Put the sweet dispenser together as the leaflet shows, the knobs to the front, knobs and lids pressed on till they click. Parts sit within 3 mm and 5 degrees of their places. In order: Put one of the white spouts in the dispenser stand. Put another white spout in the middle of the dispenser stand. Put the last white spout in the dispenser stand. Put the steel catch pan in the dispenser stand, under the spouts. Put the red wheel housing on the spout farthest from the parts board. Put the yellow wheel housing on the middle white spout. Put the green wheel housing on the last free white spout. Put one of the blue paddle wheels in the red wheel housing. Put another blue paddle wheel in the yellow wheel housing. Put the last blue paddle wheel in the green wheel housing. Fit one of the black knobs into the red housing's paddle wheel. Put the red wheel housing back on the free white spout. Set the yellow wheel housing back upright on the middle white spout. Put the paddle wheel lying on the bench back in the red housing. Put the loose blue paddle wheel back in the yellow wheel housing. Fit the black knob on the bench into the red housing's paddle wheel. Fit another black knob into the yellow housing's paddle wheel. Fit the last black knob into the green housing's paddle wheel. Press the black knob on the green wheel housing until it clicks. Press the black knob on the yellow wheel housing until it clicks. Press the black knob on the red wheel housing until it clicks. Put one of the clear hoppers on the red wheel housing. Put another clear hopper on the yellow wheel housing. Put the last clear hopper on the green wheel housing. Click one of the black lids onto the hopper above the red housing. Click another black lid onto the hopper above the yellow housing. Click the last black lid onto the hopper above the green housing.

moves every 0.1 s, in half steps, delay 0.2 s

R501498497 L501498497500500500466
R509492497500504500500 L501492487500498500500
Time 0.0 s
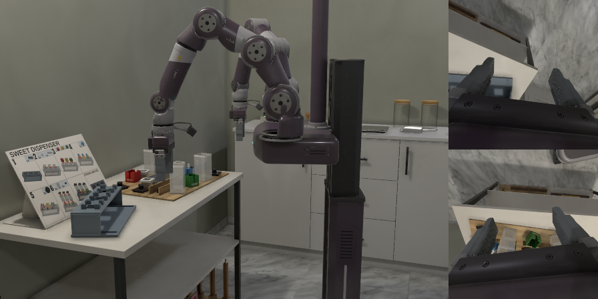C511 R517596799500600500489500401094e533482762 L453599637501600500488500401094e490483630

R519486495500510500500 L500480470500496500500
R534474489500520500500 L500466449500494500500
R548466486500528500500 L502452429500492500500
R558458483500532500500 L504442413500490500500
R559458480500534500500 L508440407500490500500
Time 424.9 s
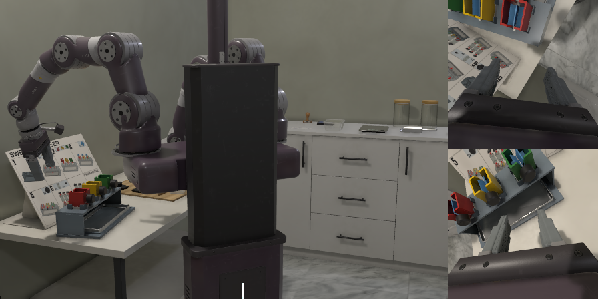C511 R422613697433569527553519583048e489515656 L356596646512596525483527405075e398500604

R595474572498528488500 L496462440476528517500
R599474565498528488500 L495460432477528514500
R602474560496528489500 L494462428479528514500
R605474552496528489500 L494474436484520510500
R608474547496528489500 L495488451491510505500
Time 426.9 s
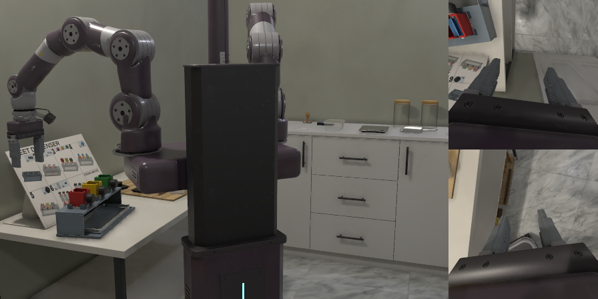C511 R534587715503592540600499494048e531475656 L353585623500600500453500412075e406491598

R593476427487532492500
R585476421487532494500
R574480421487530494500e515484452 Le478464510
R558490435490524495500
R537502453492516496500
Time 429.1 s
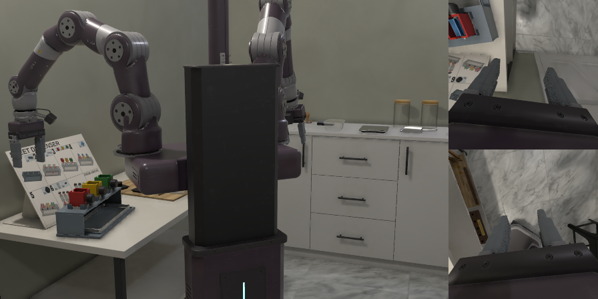C511 R564581692522595523591489459048e542468648 L354586628500600501451501413075e406486607

B542457472
B544454470
B545452469
B544453470
B542455471
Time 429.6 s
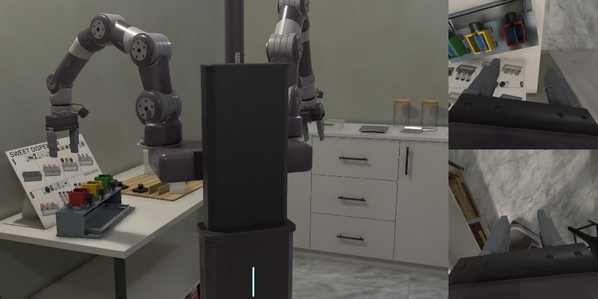C511 R588582712523595520586489451048e562468670 L373586669500600500443500418075e422486644

B538460474
B533466478
B526474483
B517482488
B508492495
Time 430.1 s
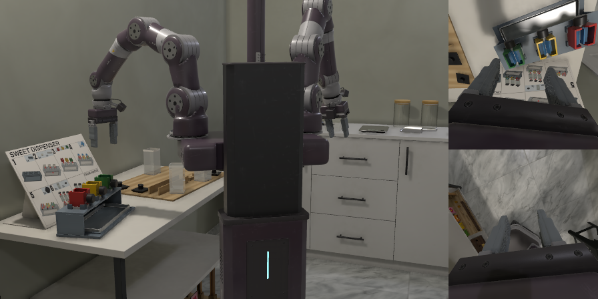C511 R613583729525595518581489443048e581468688 L395585707500600500436500424075e440486674

B506497498
B511497497
B520493493
B530490490
B539487487
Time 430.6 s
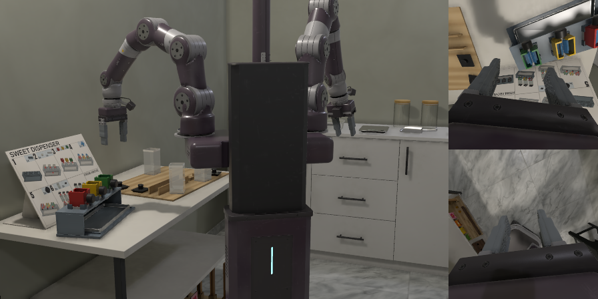C511 R617581732526595518580490441048e585468694 L398585714500600501434501425075e443486682

B546485485
B553482482
B559480480
B563479479
B565478479
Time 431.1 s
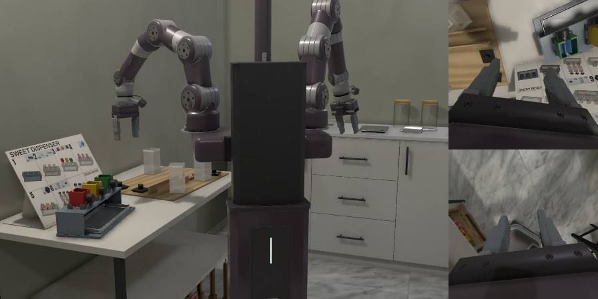C511 R626582752527595516577489437048e592468717 L407585746500600500430500429075e450486714

B567477478
B566477478
B564478478
B562479479
B559481480
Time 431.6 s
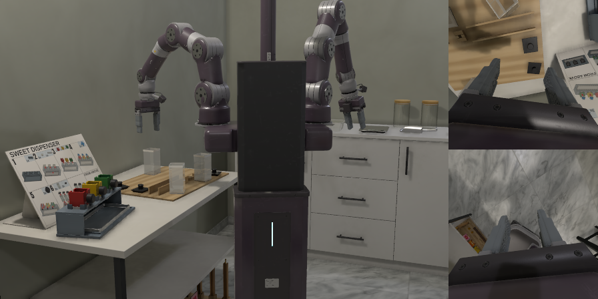C511 R642582780528595514571489431048e605468747 L423586792500600500424500434075e463486755

B552483483
B545485485
B538487487
B529490490
B521493493
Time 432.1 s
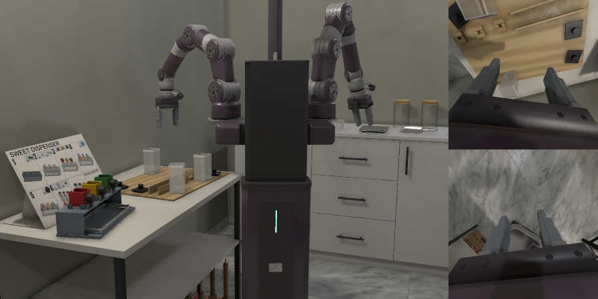C511 R656582801528595512567489426048e616468769 L438586827500600500420500440075e475486786

B510497497
hold
hold
hold
hold
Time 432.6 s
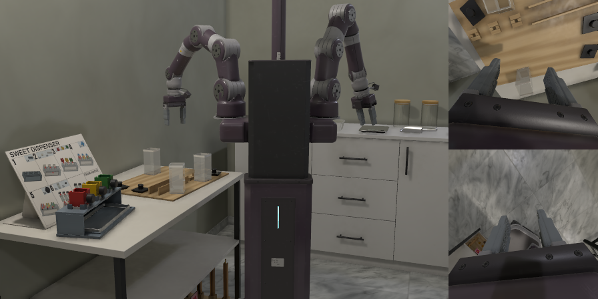C511 R659582806529595511565489425048e618468773 L442585836500600500419500441075e477486792

hold
hold
hold
hold
L486496511
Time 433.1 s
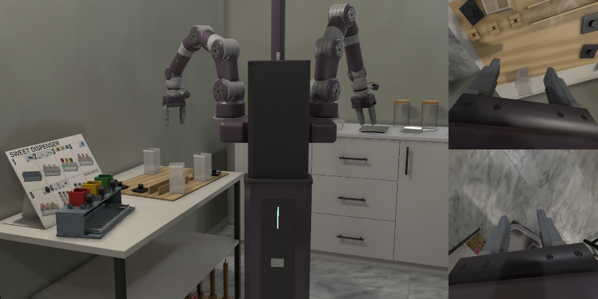C511 R659582806529595511565489425048e618468774 L442586836500600500419500441075e477486792

L470496527501498501500
L449512545503490503500
L433528561506480506500
L428542566508470508500
L429548565510466513500
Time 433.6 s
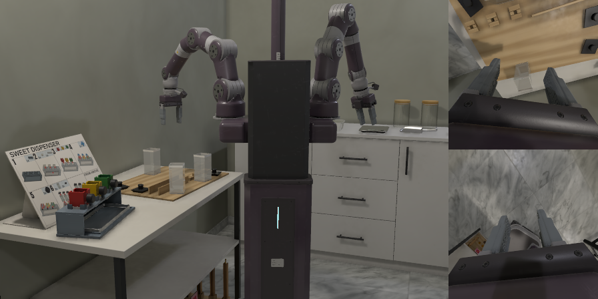C511 R659582806529595511565489425048e618468774 L434587843499600501422500437075e471493799

L432552559511464514500
L438556556511464514500
L442564552513466513500
L448570547511472511500
L462566532508480508500
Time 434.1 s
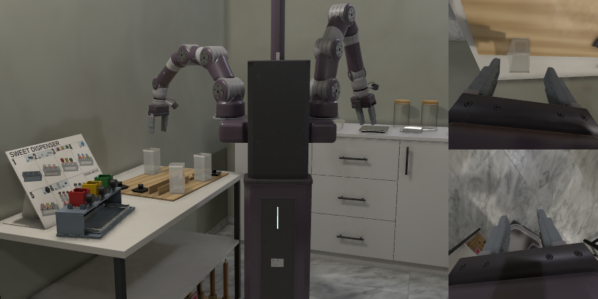C511 R659582806529595511565489425048e618468774 L416601859488599506446499416075e461511810

L480552517506490506500
L493528504
L500508500
hold
hold
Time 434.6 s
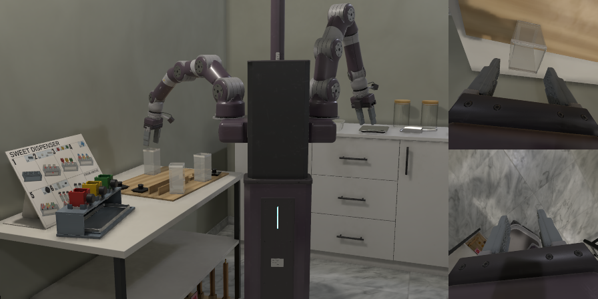C511 R659582806529595511565489425048e618468773 L409614865483598509456500410075e458523814

hold
hold
hold
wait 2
L503514494
L503532492499500501500
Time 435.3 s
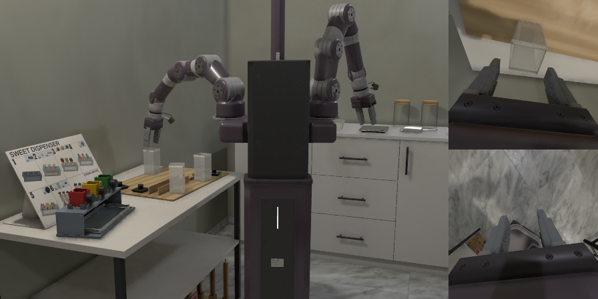C511 R659582806529595511565489425048e618468774 L410614865482598509456500410075e458523814

L501542493
L500538497
L500530497
L500518497
L501506499
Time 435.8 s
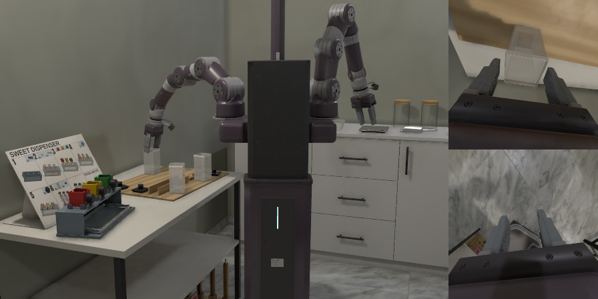C511 R659582806529595511565489425048e618468774 L410624864482598508456499410075e457529815

hold
hold
L501498499500500500476
hold
hold
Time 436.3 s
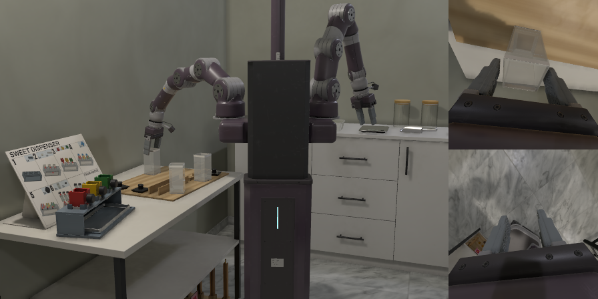C511 R659582806529595511565489425048e618468774 L410625864482598508456500410061e457530815

hold
hold
L500498497500500500492
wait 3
L503480497
L503460492
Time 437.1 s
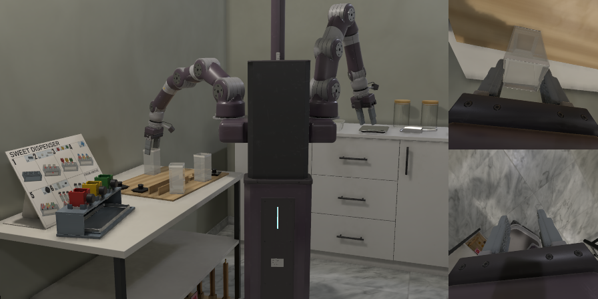C511 R659582806529595511565489425048e618468774 L410625864482598508456500410058e457530815

L500438475
L497426452500498500500
L497424429500496500500
L497426415500496500500
L497434407499496499500
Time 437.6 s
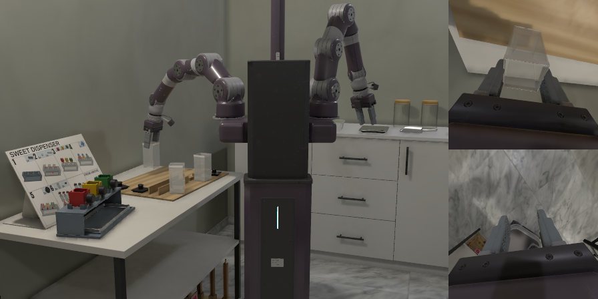C511 R659582806529595511565489425048e618468773 L409612858481598509457500410058e459514808

L495440404499494499500
L495446401499494499500
L493450400497494500500
L493452397497494500500
L493454394499492499500
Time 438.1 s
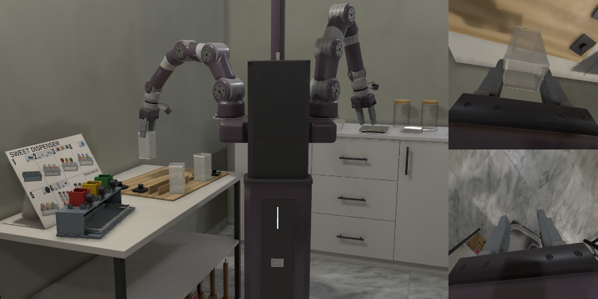C511 R659582806529595511565489425048e618468774 L408597834481598509460501408058e462497792

L496456394499492499500
L495458395497494500500
L493460394497494500500
L493464394499492499500
L495466393499492499500e524478448
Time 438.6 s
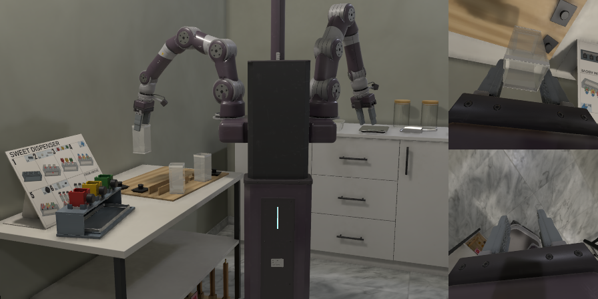C511 R659582806529595511565489425048e618468774 L406586807481598507465500406058e467486777

L495466393497492500500e523482452
L495468393497492500500e520482455
L493470391497492500500e514484458
L493472388500494500500e513488459
L493474388500494500500e510492462
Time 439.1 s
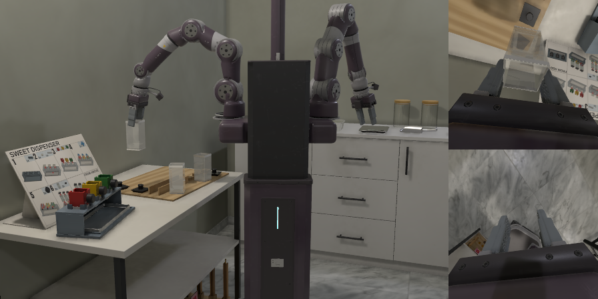C511 R659582806529595511565489425048e618468774 L405577779481598506472500404058e472481764

L493476388497492500500
L493478388497492500500
L495482390497494500500e490494462
L493486388497494500500e486496460
L492492387497494500500
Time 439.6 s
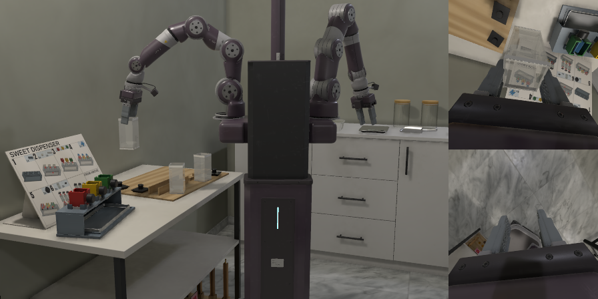C511 R659582806529595511565489425048e618468774 L403571751480598505477501403058e473479754

L492500390499494501500
L493514394
L496526405497496500500
L497536432
L499538465
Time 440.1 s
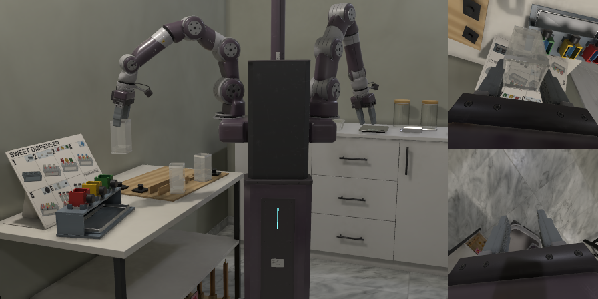C511 R659582806529595511565489425048e619468774 L401573723480598505481501402058e467482742

L500526486
hold
hold
hold
hold
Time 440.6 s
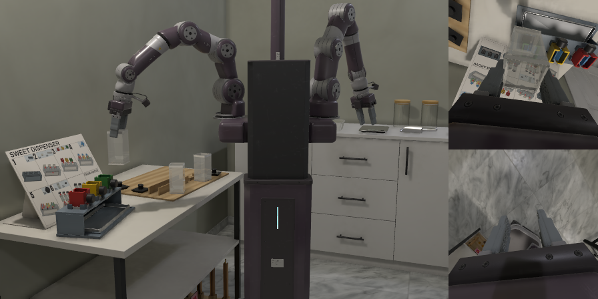C511 R659582806529595512565489425048e619468774 L400579716480598503482500402058e465485740

hold
hold
L500498503
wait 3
B497501500
B488503500
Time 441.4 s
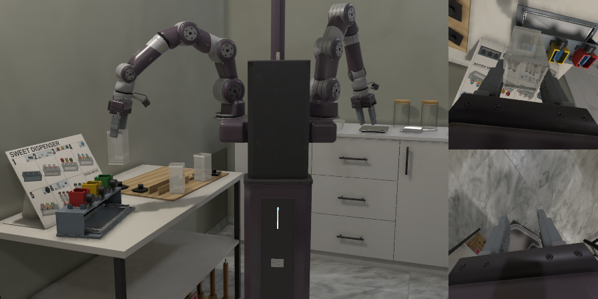C511 R659582806529595512565489425048e618468774 L400579716480598503482500402058e465485740

B475507500
B463511499
B453514499
B444516499
B440518499
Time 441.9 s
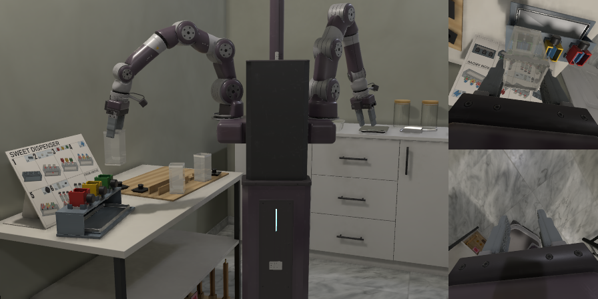C511 R656582795528595511565489425048e613468759 L396579706480598503482499402058e459486725

B439518499
B440517500
B445516500
B453514499
B463511499
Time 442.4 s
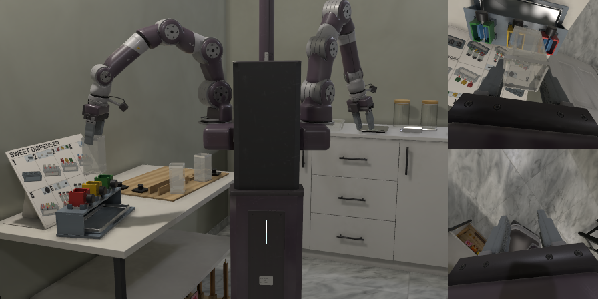C511 R644582763529595512565489425048e602468729 L385579674481598504482500402058e448485695

B475507500
B489503500
hold
hold
hold
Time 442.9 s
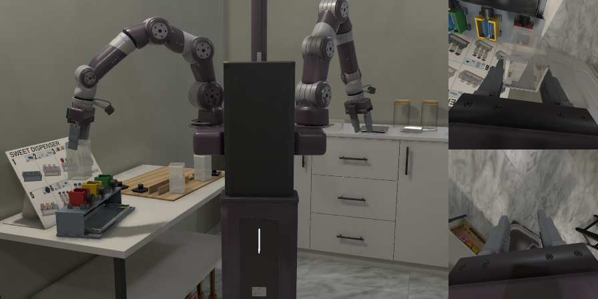C511 R639582749529595512565490425048e599468718 L379579661481598504481500402058e444485685

hold
hold
hold
hold
hold
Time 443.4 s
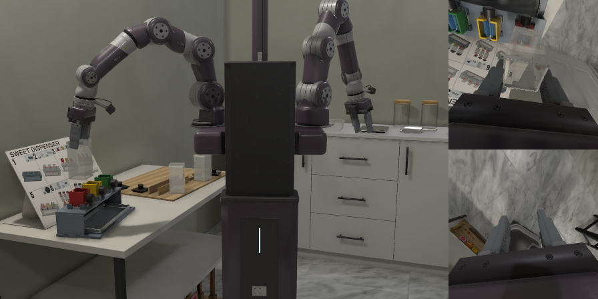C511 R639582749529595511565489425048e598468718 L380579661481598504481500402058e444485684

L496512507
L490526510
L487534510
L487532510
L493518507
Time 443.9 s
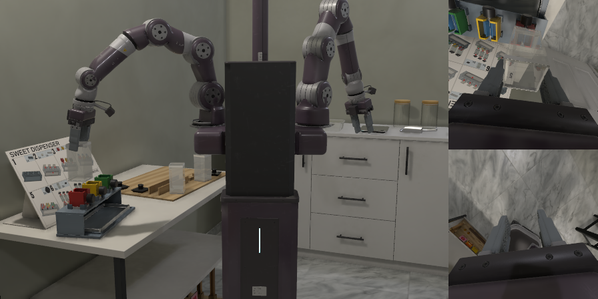C511 R639582750529595511565489425048e598468718 L378583663481598503481500402058e442488684

hold
hold
L503498500
hold
hold
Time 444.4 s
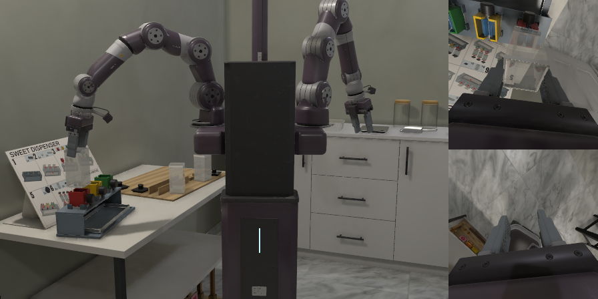C511 R639582750529595511565489425048e598468718 L377586664480598503481500402058e440489684

L503510500500498503500
L504520499
L504522499
L501520499
L500516500
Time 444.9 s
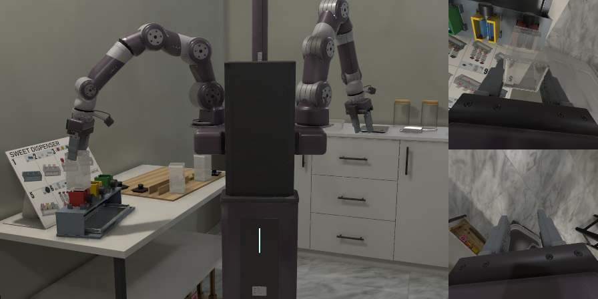C511 R639582750529595511565489425048e598468718 L377590663479598503482500402058e440491683

L501514501
hold
L501502501
hold
hold
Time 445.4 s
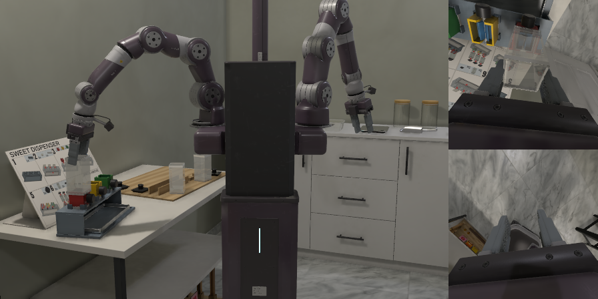C511 R639582750529595511565489425048e598468718 L377593663479598503482500402058e438492683

L501500501500500500513
L501496501
L501478501499500501500
L501462501
L503450503
L507448510
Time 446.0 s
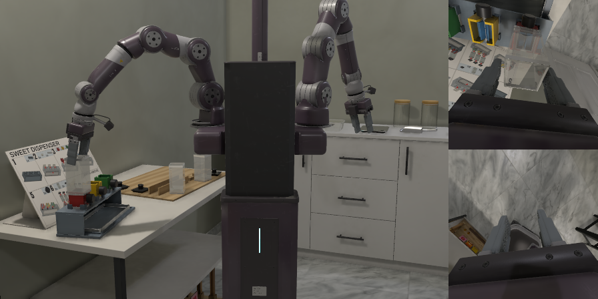C511 R639582750529595511565489425048e598468718 L377590663479598503482499402071e440490684

L523462534
L538480563501500499503
L551492585504498496500
L558498595504498493500
L561504597504498493500
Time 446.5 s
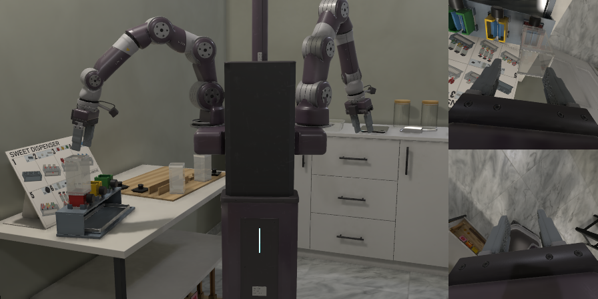C511 R639582749529595511565489425048e598468718 L383581672479598503483500402074e448483691

L560506596504498493500
L561510597506496491500e526476534
Re501498501 L561510597506496491500e513468532
L560512596506498491500
L560514596504498490500
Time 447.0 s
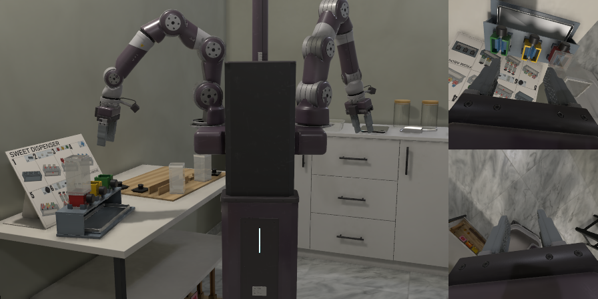C511 R639582750529595511565489425048e599468718 L398582697484599505486503401074e457476701

L561514595501498490500
L563516596501498490500
L561518595503496492500
L561518595503496492500
L561520595501498493500
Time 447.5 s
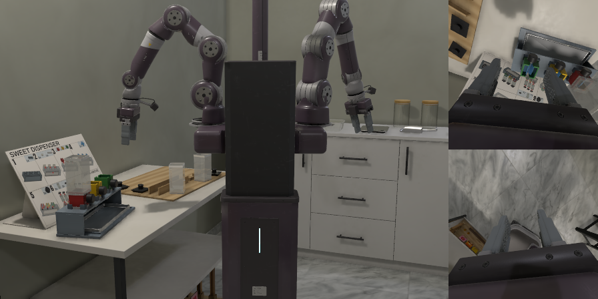C511 R639582750529595511565489425048e599468718 L414586722492600505489504401074e461474710

L558522595500498492500
L558524595
L558528592500498494500
L558530592500498494500
L558534592500498494500
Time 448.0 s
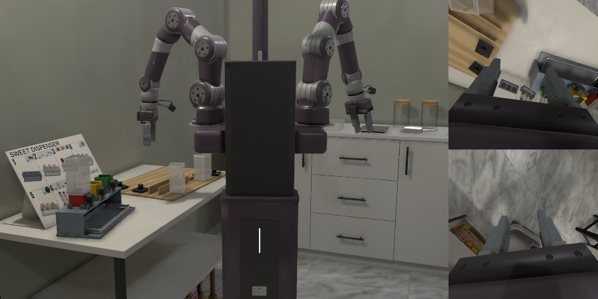C511 R639582750529595511565489425048e599468718 L429592746496600503492503400074e461476723

L555538589499498496500
L554546585
L551556579500500497500
L544562569500500497500
L528558545
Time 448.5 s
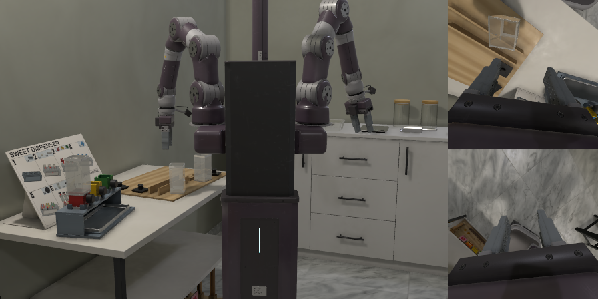C511 R639582750529595511565489425048e599468718 L444603768499600500493499400074e462486741

L516550524
L506528508
hold
L501500499
hold
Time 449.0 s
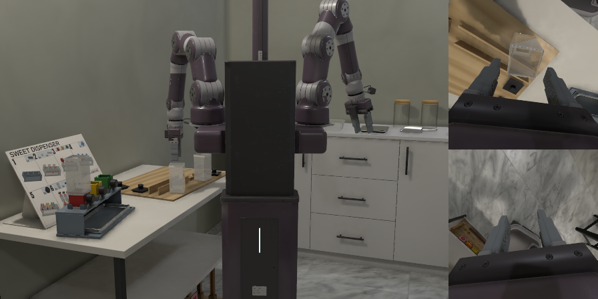C511 R639582750529595511565489425048e599468718 L449614777499600499494499400074e462494750

hold
hold
hold
L499498496
hold
hold
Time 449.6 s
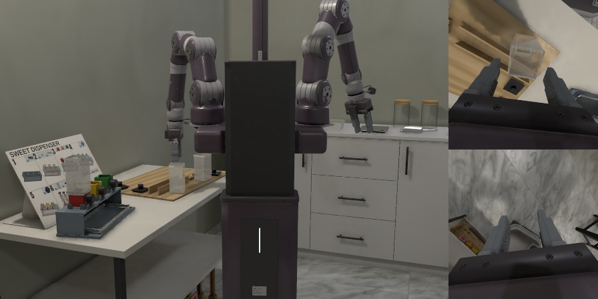C511 R639582750529595511565489425048e599468718 L449614777500600500494500400074e462494750

hold
L500518497500498500500
L499536496
L499542496
L499536499
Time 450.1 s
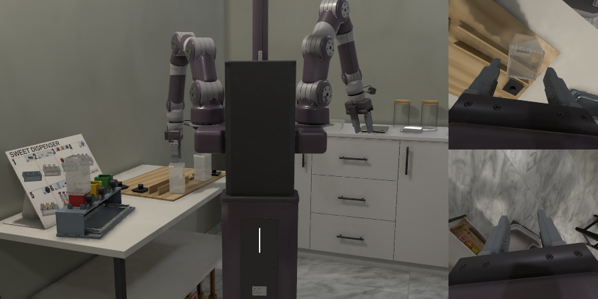C511 R639582750529595511565489425048e599468718 L449618776500600499494499400074e461497752

L500528497
L500518497
L500508497
hold
hold
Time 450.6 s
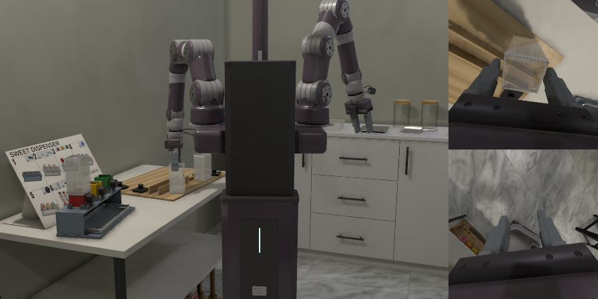C511 R639582750529595511565489425048e599468718 L449625776500600499494499400074e459502755

L501498499501500499477
hold
hold
hold
hold
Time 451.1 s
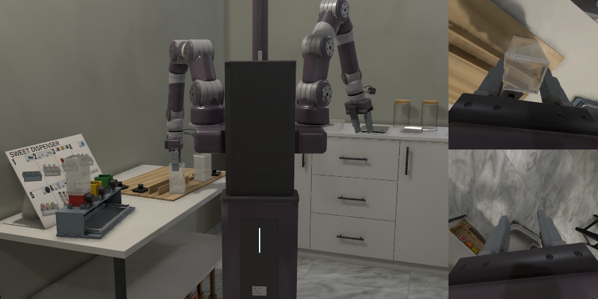C511 R639582750529595511565489425048e599468718 L449625776500600500494500400059e459502754

L499500499500500500492
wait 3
L500482497
L497462494500500500500
L487440482
L476426465
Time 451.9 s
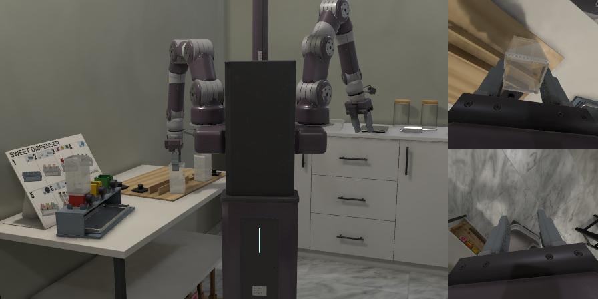C511 R639582750529595511565489425048e599468718 L449623776500600500494500400058e460499753

L463420449
L455424438499502501500
L449432429497504500500
L445438425497504500500
L445444422
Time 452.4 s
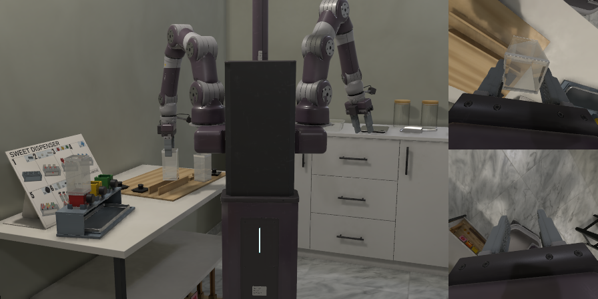C511 R639582750529595511565489425048e599468718 L440604765501600501493501400058e459484736

L443448421499504501500
L442452420
L440454418496504501500
L439458417496504501500
L436460417499504501500
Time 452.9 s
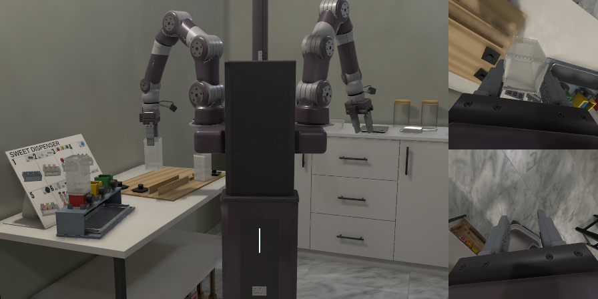C511 R639582750529595511565489425048e599468718 L425590745501600501490501400058e458476720

L436464414499504501500
L437468415496504501500
L436470414496504501500
L436474414499504501500
L435478413499504501500
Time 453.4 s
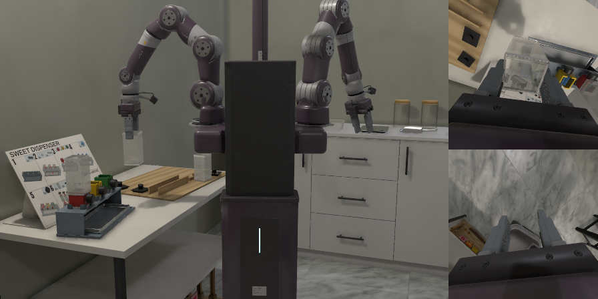C511 R639582750529595511565489425048e599468718 L409581723501600500486501401058e455473710

L436484411
L436490411497502500500
L435500413499504501500
L436516417
L446532427497502503500
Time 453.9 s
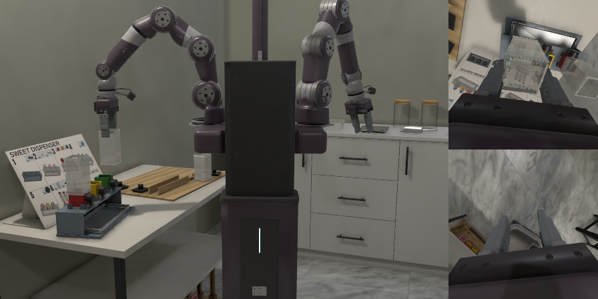C511 R639582750529595511565489425048e599468718 L392577701501600501483501401058e444477701

L464542451
L483540475
L494526492
hold
hold
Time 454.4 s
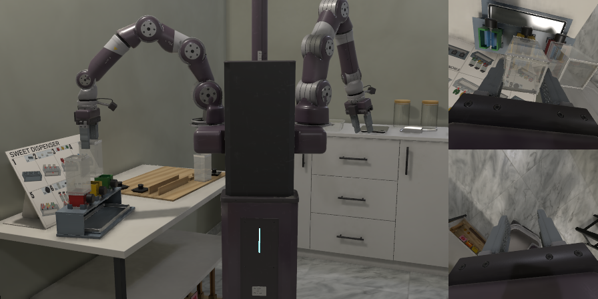C511 R639582750529595511565489425048e599468718 L382586687500600500482500402058e435484696

hold
hold
hold
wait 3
L504510499
L507522499
